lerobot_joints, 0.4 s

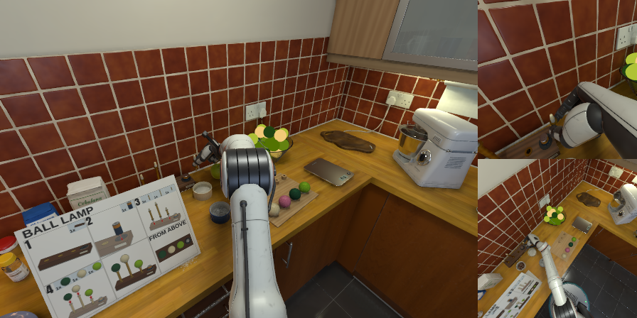R joints 37 42 75 61 34 -35, 815 -358 1049, 54 49 -68, 67 -74 -1, 0, tips 21 52 176, 23 79 178, 9 64 90, -14 61 79, -31 59 72. Torso joints 543. Base. Head -42 32. Camera 9 94 1631, 63 -57 -53, -67 -74 0
{"j1.pos": 37.4, "j2.pos": 42.0, "j3.pos": 75.4, "j4.pos": 61.4, "j5.pos": 34.2, "j6.pos": -35.5, "grip.pos": 0, "thumb_x.pos": 20.8, "thumb_y.pos": 52.1, "thumb_z.pos": 176.2, "index_x.pos": 23.1, "index_y.pos": 79.1, "index_z.pos": 178.2, "middle_x.pos": 9.2, "middle_y.pos": 63.6, "middle_z.pos": 89.8, "ring_x.pos": -14.1, "ring_y.pos": 61.1, "ring_z.pos": 79.2, "little_x.pos": -31.0, "little_y.pos": 59.3, "little_z.pos": 71.9, "t1.pos": 542.6, "forward.pos": 0.0, "left.pos": 0.0, "turn_left.pos": 0.0, "pan.pos": -41.9, "tilt.pos": 32.1}

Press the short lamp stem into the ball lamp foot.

{"j1.pos": 30.4, "j2.pos": 43.2, "j3.pos": 74.7, "j4.pos": 63.3, "j5.pos": 26.4, "j6.pos": -29.3, "grip.pos": 0, "thumb_x.pos": 23.3, "thumb_y.pos": 70.4, "thumb_z.pos": 170.8, "index_x.pos": 26.1, "index_y.pos": 60.7, "index_z.pos": 171.4, "middle_x.pos": 9.2, "middle_y.pos": 63.5, "middle_z.pos": 89.5, "ring_x.pos": -14.3, "ring_y.pos": 61.5, "ring_z.pos": 78.9, "little_x.pos": -30.4, "little_y.pos": 59.3, "little_z.pos": 72.0, "t1.pos": 542.6, "forward.pos": 0.0, "left.pos": 0.1, "turn_left.pos": 0.0, "pan.pos": -41.9, "tilt.pos": 32.1}
